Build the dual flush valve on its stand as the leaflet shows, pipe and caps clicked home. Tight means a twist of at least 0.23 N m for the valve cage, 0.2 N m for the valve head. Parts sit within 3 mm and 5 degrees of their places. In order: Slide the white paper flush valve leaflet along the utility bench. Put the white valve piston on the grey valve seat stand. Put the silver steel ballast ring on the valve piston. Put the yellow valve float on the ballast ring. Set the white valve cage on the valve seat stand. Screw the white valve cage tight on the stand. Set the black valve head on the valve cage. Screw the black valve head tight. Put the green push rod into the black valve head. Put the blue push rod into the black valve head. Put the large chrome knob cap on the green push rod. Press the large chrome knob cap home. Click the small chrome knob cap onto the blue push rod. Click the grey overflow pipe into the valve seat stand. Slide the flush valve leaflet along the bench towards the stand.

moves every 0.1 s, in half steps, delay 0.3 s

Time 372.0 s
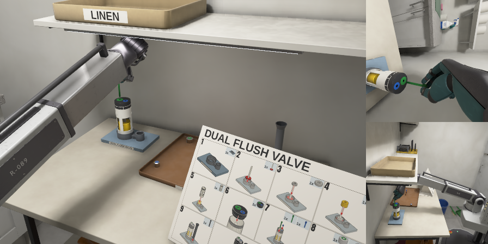C527 R439608545512574566401502516005t515538622i524559622m506557623r492530569l483531561e450574488

R500506503494500497500
hold
R503500500
hold
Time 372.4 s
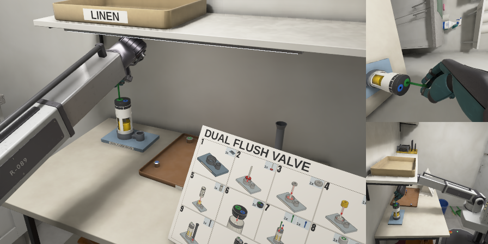C527 R438610545514577563401505516005t515538622i524559622m506557623r492530569l483531561e449574490

hold
hold
R501520499
R501540499
R503546500
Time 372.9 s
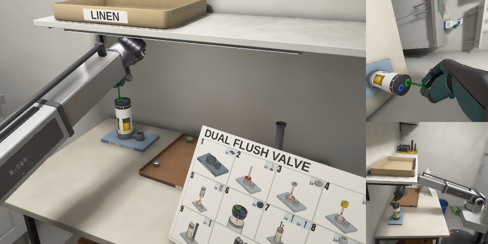C527 R439611545514577562401505516005t515538622i524559622m506557623r492530569l483531561e449574490

R503538500t500504499m500497499
R501530499t500501500i500499500m500499500
R501520499t500499500i500501500m500501500r500500501l501500500
Rr500500501l501500500
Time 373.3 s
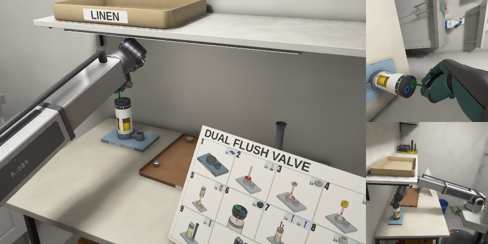C527 R439618545514577562401505516005t515538622i524559622m506557623r492530569l483531561e449581490

Rt500499500i500502500m500501500r500500499l499500500
Rm500501500r500500499l499500500
Rt500497500i500503500m500503500
Rt500493500i500506501m500506500r500500503l500500502
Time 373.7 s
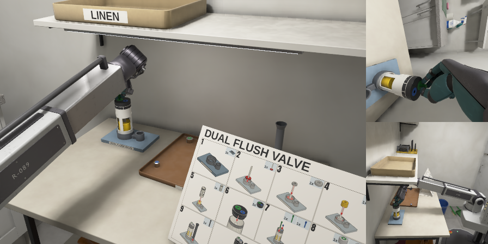C527 R438622545514577562401505516008t515537623i524560622m506559623r492530570l483531561e449584490

Ri500507501l500501504
Rr499501507l500501508
Rt500498499r499501506l500501507
Ri500499500r499501503l500501502
